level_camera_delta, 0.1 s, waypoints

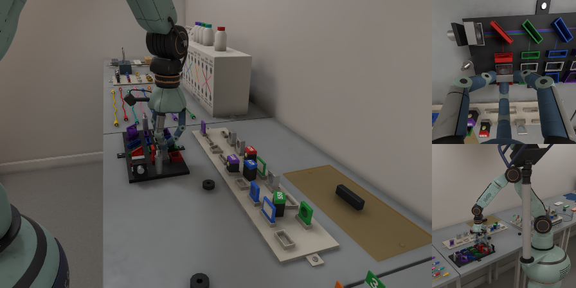R -120 327 688, -5 100 -1, 23 2 97, 19, tips 0 -23 146, 21 13 147, -4 2 145. Base. Camera 393, 1 43 90, 100 -3 0

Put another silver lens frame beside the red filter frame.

R500508500500502499485t500505498i493493497m505497497 B500500500
